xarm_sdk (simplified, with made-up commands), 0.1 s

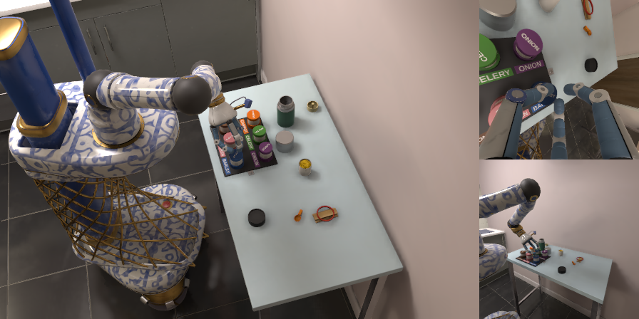R 416 21 831, 42 -50 -76, -42 -85 32, 20, tips 0 -18 146, 15 9 146, -16 9 146. Camera 634 -973 2139, -12 58 -80, 99 13 -6
arm.set_servo_cartesian([416.2, 21.0, 831.0, 157.0, -34.4, -12.8])
arm.set_gripper_position(117)
arm.move_thumb(0.0, -18.0, 146.0)
arm.move_index(14.6, 8.8, 146.0)
arm.move_middle(-15.9, 9.2, 145.9)

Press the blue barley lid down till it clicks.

arm.set_servo_cartesian([416.3, 21.1, 817.8, 157.3, -34.3, -12.8])
arm.set_gripper_position(110)
arm.move_thumb(0.0, -17.0, 147.0)
arm.move_index(13.6, 7.8, 147.0)
arm.move_middle(-15.9, 9.2, 146.9)
